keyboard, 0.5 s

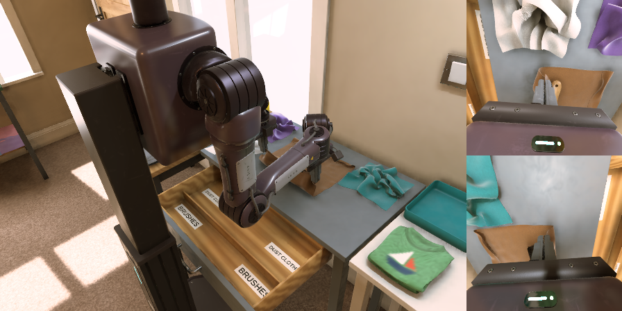R 198 743 850, 5 100 4, -78 6 -62, 2. L 42 744 1042, 5 100 3, 79 -6 61, 2. Base. Camera 1613, -6 59 80, 100 10 0

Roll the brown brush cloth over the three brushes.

R> d3 r20 i2 l2 z2 L> d4 r20 w3 i1 l2 z2
